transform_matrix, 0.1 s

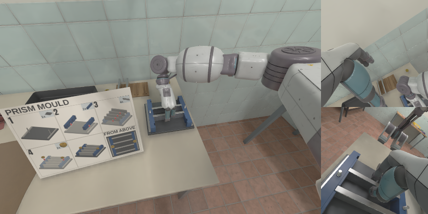R 597 -138 45, -3 0 -100, -100 6 3, 6, tips 21 45 153, 30 71 154, 6 73 154. L 665 -72 588, 0 0 -100, -100 0 0, 119, tips 22 14 152, 30 -130 154, 6 -130 154. Base. Head -11 49. Camera 203 -16 575, 65 -13 -75, -20 -98 0
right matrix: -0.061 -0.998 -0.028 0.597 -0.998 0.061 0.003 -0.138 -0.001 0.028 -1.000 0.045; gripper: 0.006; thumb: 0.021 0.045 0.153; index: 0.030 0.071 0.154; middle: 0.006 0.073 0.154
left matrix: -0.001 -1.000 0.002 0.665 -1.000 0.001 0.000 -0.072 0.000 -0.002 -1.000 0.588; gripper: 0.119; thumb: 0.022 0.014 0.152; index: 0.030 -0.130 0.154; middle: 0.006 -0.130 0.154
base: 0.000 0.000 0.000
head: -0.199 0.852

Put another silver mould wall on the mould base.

right matrix: -0.062 -0.998 -0.028 0.597 -0.998 0.062 0.002 -0.138 -0.001 0.028 -1.000 0.044; gripper: 0.000; thumb: 0.023 0.058 0.148; index: 0.030 0.063 0.151; middle: 0.006 0.068 0.152
left matrix: -0.001 -1.000 0.002 0.664 -1.000 0.001 0.000 -0.072 0.000 -0.002 -1.000 0.588
head: -0.198 0.853
